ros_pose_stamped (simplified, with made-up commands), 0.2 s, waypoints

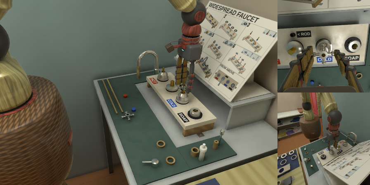R 656 144 138, 0 1 -100, 22 -97 -1, 54. Camera 398 -597 599, 8 83 -55, 100 -10 -1
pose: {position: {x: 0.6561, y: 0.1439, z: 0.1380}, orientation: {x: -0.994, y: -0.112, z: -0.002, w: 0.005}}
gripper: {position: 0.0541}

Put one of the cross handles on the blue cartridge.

pose: {position: {x: 0.6548, y: 0.1440, z: 0.1305}, orientation: {x: -0.994, y: -0.113, z: -0.002, w: 0.005}}
gripper: {position: 0.0443}
